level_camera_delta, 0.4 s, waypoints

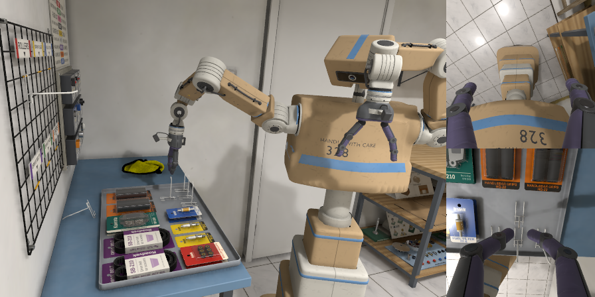R -178 431 1142, -10 99 -3, -36 0 93, 18, tips 0 -17 146, 0 17 147. L 418 227 816, 0 100 0, -100 0 9, 126, tips 0 75 146, 0 -74 147. Base. Camera 566, 2 28 96, 100 -7 0

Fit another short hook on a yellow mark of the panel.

R500522499499501499501t500499500i500500500 L500500500 B500500500
